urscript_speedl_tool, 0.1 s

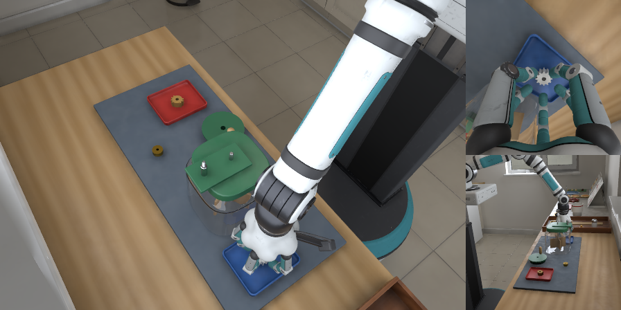R 101 706 243, 0 100 1, -95 1 -32, 43, tips 0 -30 146, 28 -9 147, 17 24 147, -17 24 147, -28 -9 146. Base. Camera 766, 5 83 55, 100 -6 0

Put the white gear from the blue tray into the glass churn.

speedl(in_tool([0.000, 0.002, 0.070, 0.00, 0.00, 0.00]), a=5)
rq_move(186)
set_thumb([0.000, 0.000, 0.000])
set_index([0.000, 0.000, 0.000])
set_middle([0.000, 0.000, 0.000])
set_ring([0.000, 0.000, 0.000])
set_little([0.000, 0.000, 0.000])
set_base([0.000, 0.000, 0.00])
